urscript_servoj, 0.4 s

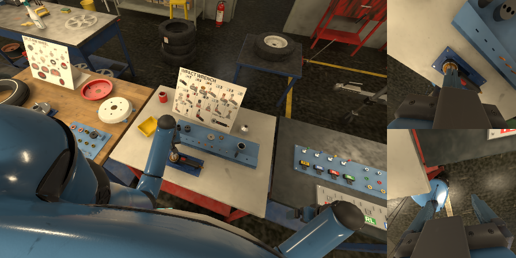R joints 36 -12 124 0 -112 -36, 291 -366 986, 0 0 -100, 0 -100 0, 94. L joints 8 0 107 0 -107 22, 426 271 956, 0 0 -100, 50 -87 0, 2. Torso joints 819. Base. Camera 90 36 1733, 52 18 -83, 34 -94 1
servoj([0.6322, -0.2155, 2.1675, 0.0030, -1.9576, -0.6310]) # right
rq_move(0) # right
servoj([0.1363, 0.0031, 1.8681, -0.0051, -1.8713, 0.3877]) # left
rq_move(250) # left
set_torso([0.819])
set_base([0.000, 0.000, 0.0000])

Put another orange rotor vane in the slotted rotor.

servoj([0.1363, -0.0057, 1.8127, -0.0042, -1.8074, 0.3881]) # left
rq_move(223) # left
set_base([0.000, 0.000, -0.0002])
